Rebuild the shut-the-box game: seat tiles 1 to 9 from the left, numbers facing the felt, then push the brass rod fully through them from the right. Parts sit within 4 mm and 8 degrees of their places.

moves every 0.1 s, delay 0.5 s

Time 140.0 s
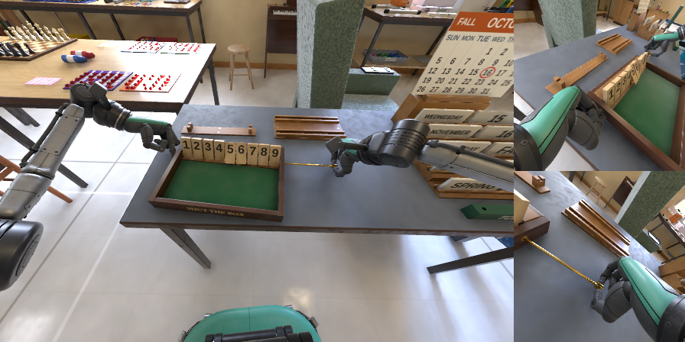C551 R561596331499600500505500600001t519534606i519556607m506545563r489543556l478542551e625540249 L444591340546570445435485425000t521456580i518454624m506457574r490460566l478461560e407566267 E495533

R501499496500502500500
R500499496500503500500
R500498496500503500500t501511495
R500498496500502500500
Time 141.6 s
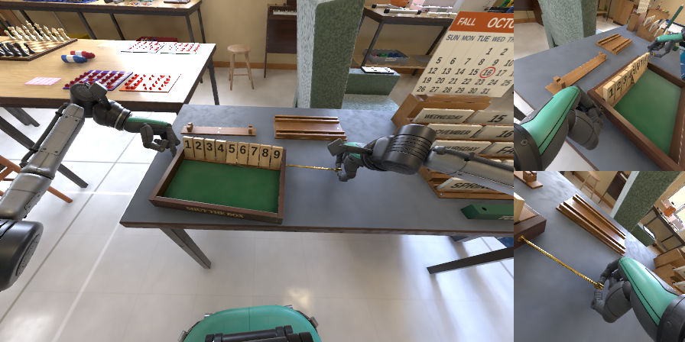C551 R563596327500600500512500599001t518534606i519556608m506545563r489543556l478542551e626538247 L444591340546570446435485425000t521456580i518452625m506457574r490460566l478461560e407566267 E495533

L498483492510495504500
L499479489513493505500
L503480486516491505500e475507465
L510485484516491505500
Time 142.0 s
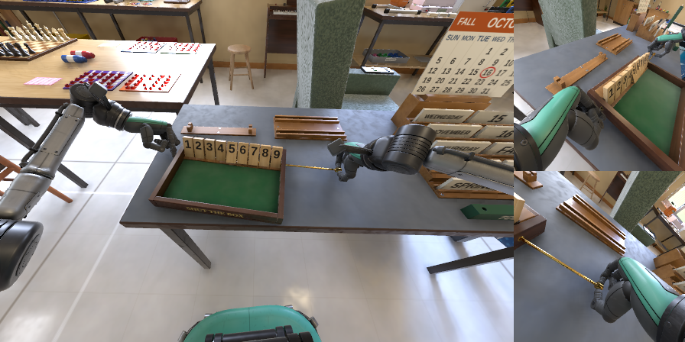C551 R563596327500600500512500599001t518534606i519556608m506545563r489543556l478542551e626538247 L444591340546570446436485425000t521456580i518452625m506457574r490460566l478461560e407566266 E495533

L515490482516491506500
L519493482516491506500
L520496483517491506500
L521498485517492506500
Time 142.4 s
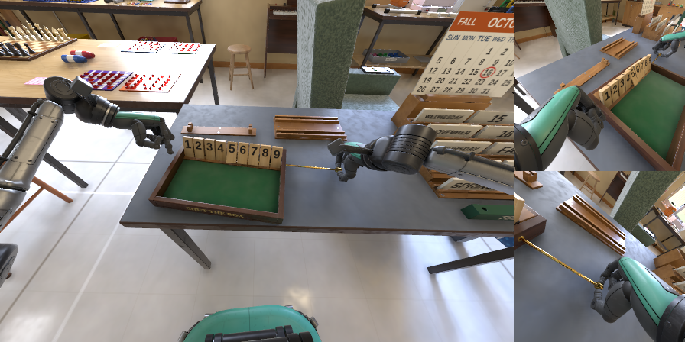C551 R563596327500600500512500599001t518534606i519556608m506545563r489543556l478542551e626538247 L444586338546579459441492419000t521456580i518452625m506457574r490460566l478461560e401569259 E495533

L522501486516492506500
L524504488516491506500
L524508489517491506500
L524510491517492505500
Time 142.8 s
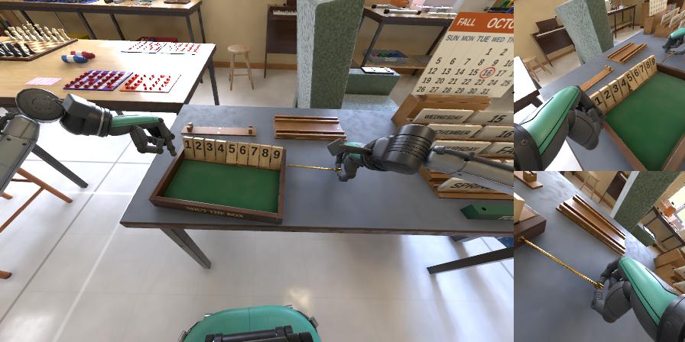C551 R563596327500600500512500599001t518534606i519556608m506545563r489543556l478542551e626538247 L449582332543589484453507412000t521456580i518452625m506457574r490460566l478461560e393572244 E495533

L522513492514493505500
L518515494511494504500
L511516496507496503500
L504516498503498501500
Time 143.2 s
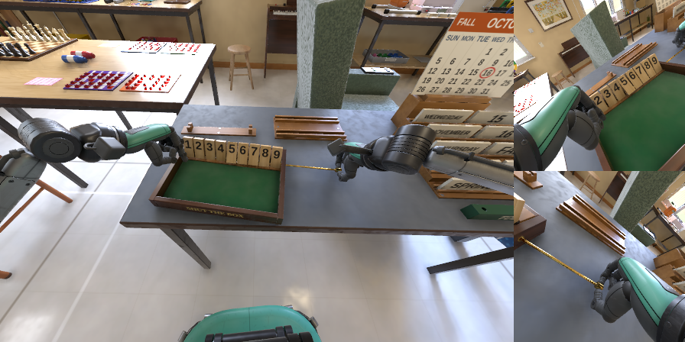C551 R563596327500600500512500599001t518534606i519556608m506545563r489543556l478542551e626538247 L458582327534593515464527411000t521456580i518452625m506457574r490460566l478461560e390574233 E495533

L500510500
hold
L500500500
hold
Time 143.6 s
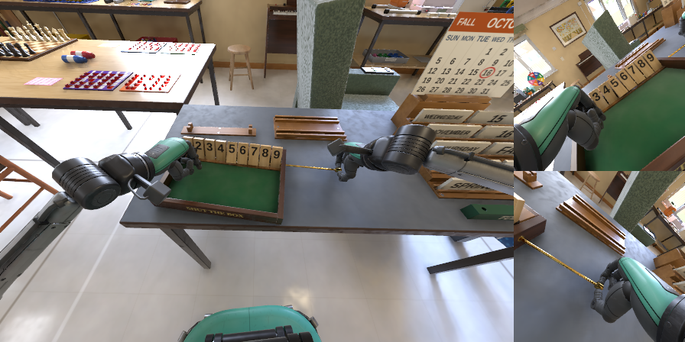C551 R563596327500600500512500599001t518534606i519556608m506545563r489543556l478542551e626538247 L466588325527590535470542414000t521456580i518452625m506457574r490460566l478461560e394581226 E495533

hold
L500502500
L500505500
L500507500
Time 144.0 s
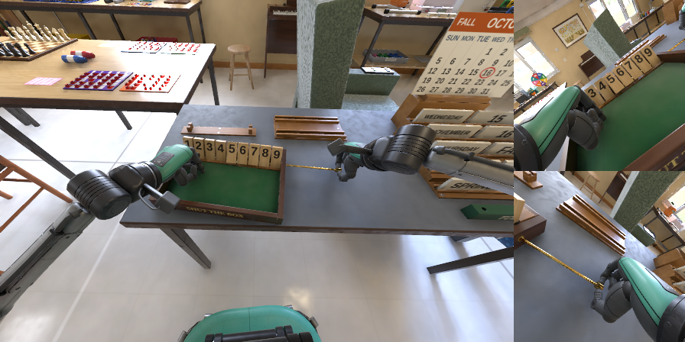C551 R563596327500600500512500599001t518534606i519556608m506545563r489543556l478542551e626538247 L467591325526590536471543415000t521456580i518452625m506457574r490460566l478461560e396583223 E495533

L499508500
L499508500
hold
Li499501500
hold
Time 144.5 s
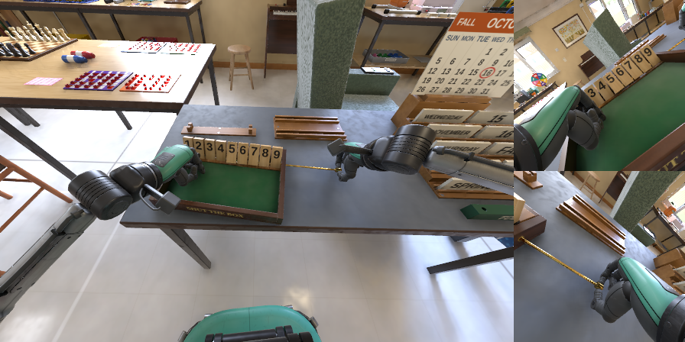C551 R563596327500600500512500599001t518534606i519556608m506545563r489543556l478542551e626538247 L467591325526589536471543415000t521456580i518452625m506457574r490460566l478461560e396584223 E495533

Rt501511495 Li500502499
hold
Li500501500
Li500501500
hold
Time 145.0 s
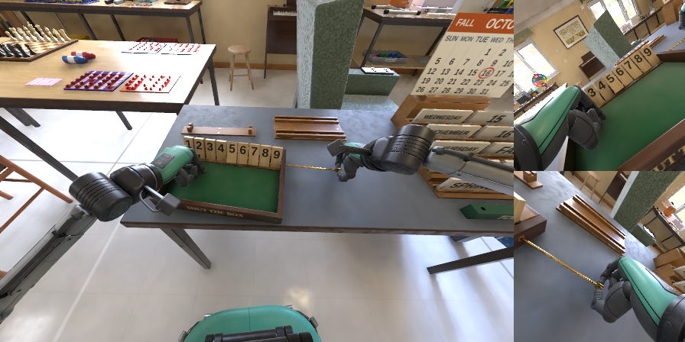C551 R563596327500600500512500599001t518534606i519556608m506545563r489543556l478542551e626539247 L467592325526589537471544415000t521456580i517451625m506457574r490460566l478461560e396584222 E495533

hold
Li500503499
R500500501
R500502500
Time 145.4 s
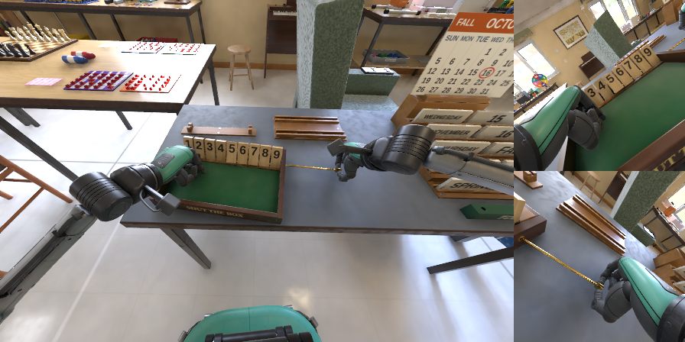C551 R563596327500600500513500599001t518534606i519556608m506545563r489543556l478542551e626539247 L467592325526589537471544415000t521456580i517452625m506457574r490460566l478461560e396584223 E495533

R499502499
R499502498500501500500 Li500504499
R500500497500502500500
R500500497499502500500 Li501505498
R500500497499502500500 L500508500
R499500497
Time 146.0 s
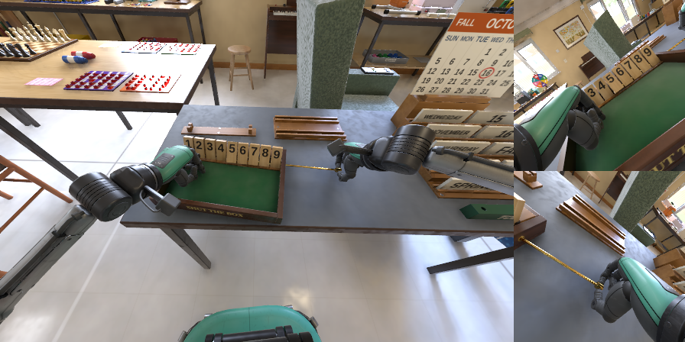C551 R563596327500600500513500599001t518534606i519556608m506545563r489543556l478542551e626539247 L467592325526589537471544415000t521456580i517451625m506457574r490460566l478461560e396584223 E495533

R499500497500501500500
R499500497500502500500
Li501506498
hold
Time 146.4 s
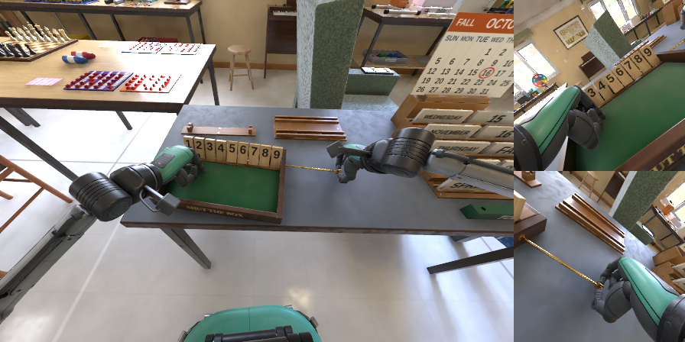C551 R563596326500600500515500599001t518534606i519556608m506545563r489543556l478542551e626539247 L467592325526589537471544415000t521456580i517450625m506457574r490460566l478461560e396584223 E495533

Li501507498
hold
Li501507497
hold
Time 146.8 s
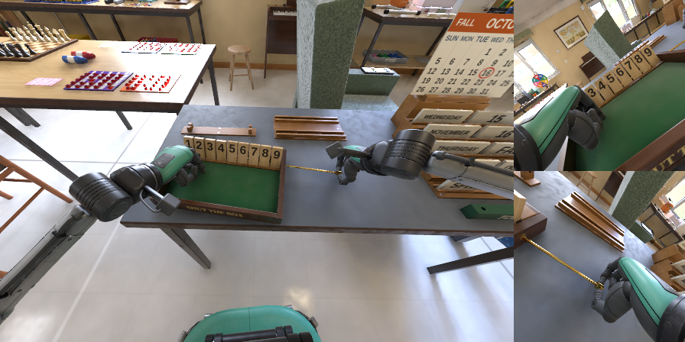C551 R563596324500600500517500599001t518534606i519556607m506545563r489543556l478542551e626539247 L467592325526589538471544415000t521456580i517450625m506457574r490460566l478461560e396584223 E495533

Li501506498
R500501501 Li501506498
hold
Li500504498
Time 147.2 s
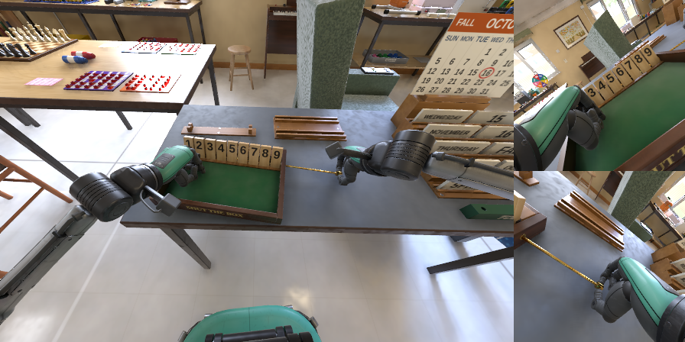C551 R563596324500600500517500598001t518534606i519556607m506545563r489543556l478542551e626539247 L467592325526589537471544415000t521456580i517451625m506457574r490460566l478461560e396584222 E495533

hold
L499508500
R500499500
R499498499
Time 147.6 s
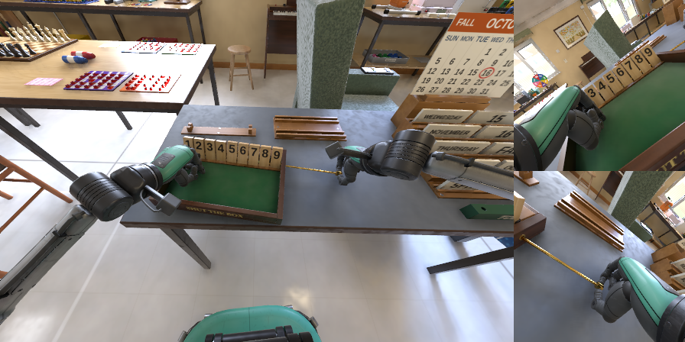C551 R563596324500600500517500598001t518534606i519556607m506545563r489543556l478542551e626539247 L467592325526589537471544415000t521456580i517453624m506457574r490460566l478461560e396584223 E495533

R499498499
R499497500
hold
R500499500
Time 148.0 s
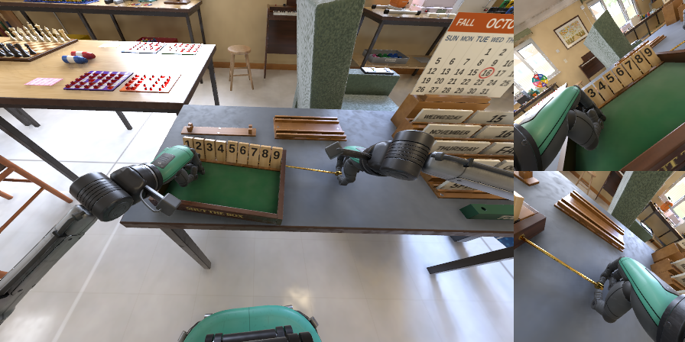C551 R563597324500600500517500598001t518534606i519556607m506545563r489543556l478542551e626539247 L467592325526589537471544415000t521456580i517454624m506457574r490460566l478461560e396584223 E495533

R500500500
Li500502499
hold
R498500501
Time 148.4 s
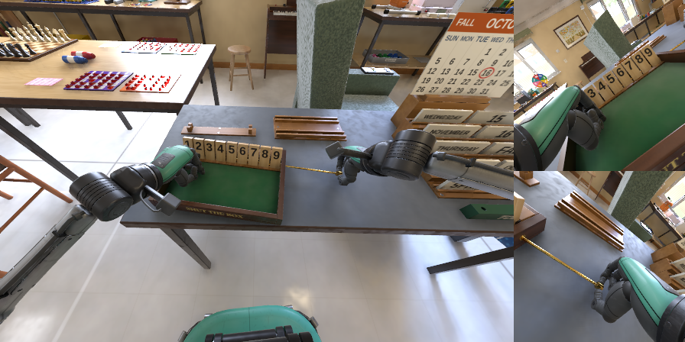C551 R562596324500600500517500598001t518534606i519556608m506545563r489543556l478542551e626538247 L467592325526589537471544415000t521456580i518454624m506457574r490460566l478461560e396584223 E495533

R496500501 Li500501499
R494500501
R494500501
R494500501 Li499500500
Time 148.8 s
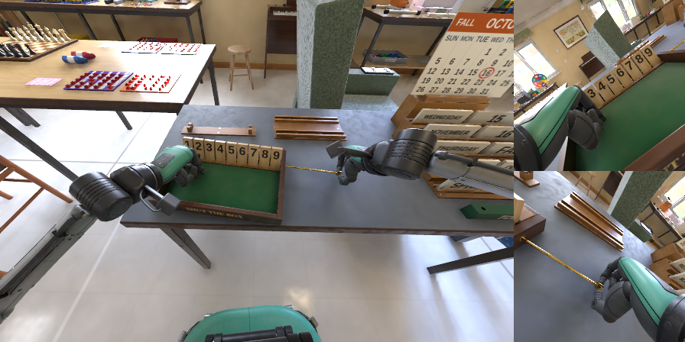C551 R563595324500600500517500598001t518534606i519556608m506545563r489543556l478542551e626538246 L467592325526589537471544415000t521457580i518455624m506457574r490460566l478461560e396584223 E495533

R493500501 Li500499500
R492500502 Li499498500
R492500502 Li499498500
R493500502 Li499497501
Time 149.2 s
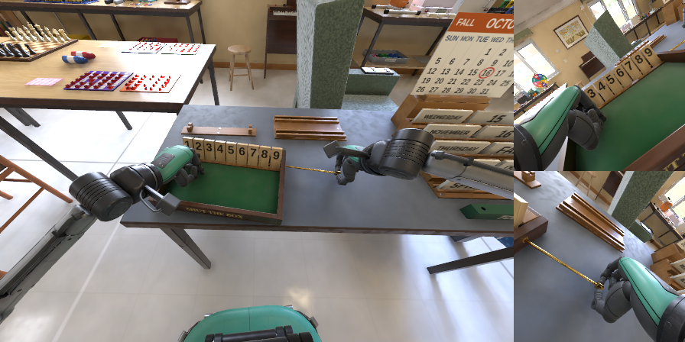C551 R561596324500600500518500598001t518534606i519556608m506545563r489543556l478542551e626539247 L467592325526589537471544415000t521457580i518455624m506457574r490460566l478461560e396584223 E495533

R493500502 Li499496501
R493500502 Li499496501
R493500502 Li499495501
R493500501 Li499495501
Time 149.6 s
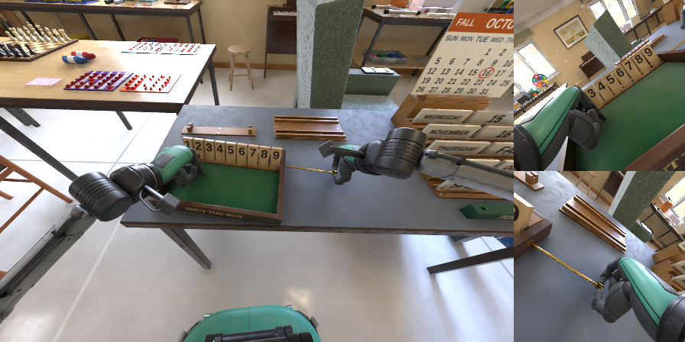C551 R559596324500600500517500598001t518534606i519556608m506545563r489543556l478542551e625540249 L467592325526589537471544415000t521457580i518454624m506457574r490460566l478461560e396584223 E495533

R493500501 Li499494501
R492500502 Li498493501
R492500502
R493500502 Li498492502
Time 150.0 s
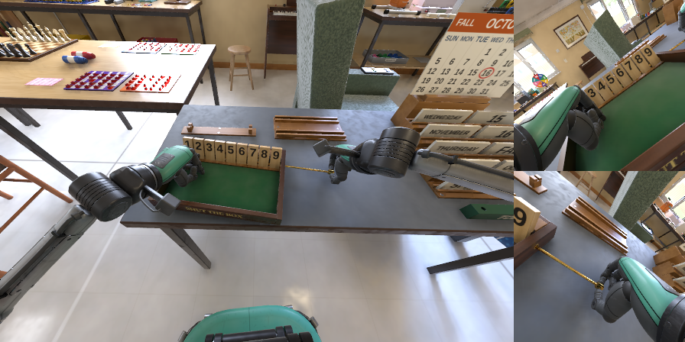C551 R557596325500600500518500598001t518534606i519556608m506545563r489543556l478542551e624541252 L467592325526589537471544415000t521456580i517453624m506457574r490460566l478461560e396584223 E495533

R493500501
R493500501
R492500502
R494500502
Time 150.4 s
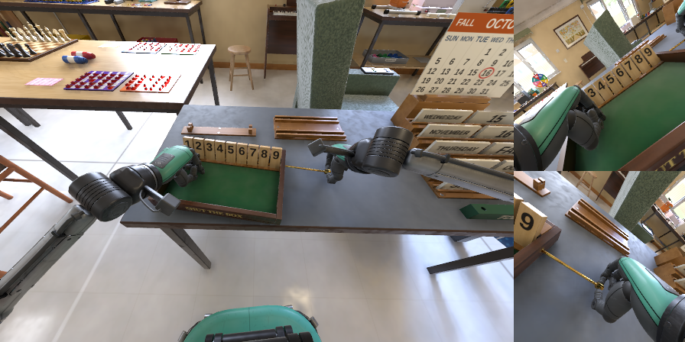C551 R554595325500600500518500598001t518534606i519556608m506545563r489543556l478542551e623543254 L467592325526589537471544415000t521456580i517452624m506457574r490460566l478461560e396584223 E495533

Li498494501
hold
hold
R494500501 Li499494501
